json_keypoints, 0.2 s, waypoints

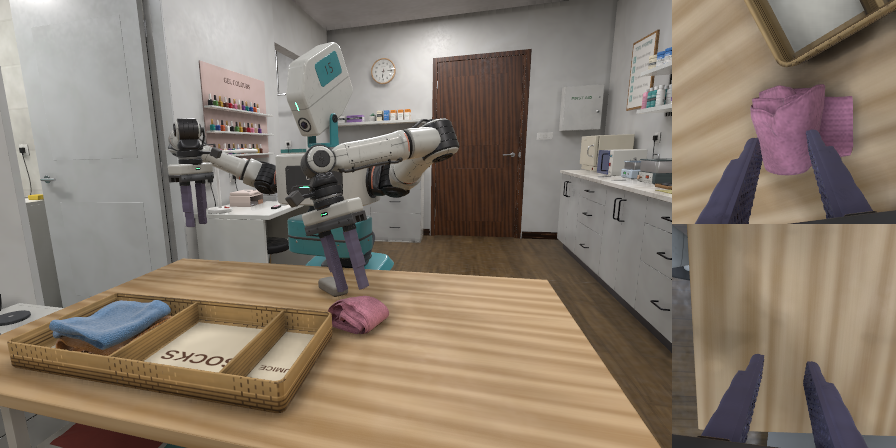R 400 -250 943, 0 0 -100, 100 5 0, 39. L 527 295 865, 6 30 -95, -19 -93 -30, 44. Base. Camera 1221 607 1137, -88 -43 -19, -44 90 -3
{"right": {"points": [399.7, -249.9, 1063.2, 370.0, -251.6, 943.1, 429.4, -248.4, 943.2]}, "left": {"points": [519.7, 259.7, 979.3, 520.9, 265.3, 855.2, 532.8, 325.4, 874.7]}, "base": [0.0, 0.0, 0.000]}

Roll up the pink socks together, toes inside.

{"right": {"points": [399.8, -249.6, 1063.2, 370.2, -251.4, 943.2, 429.5, -248.2, 943.2]}, "left": {"points": [526.9, 325.0, 990.3, 522.1, 301.8, 868.7, 534.0, 361.9, 872.3]}}
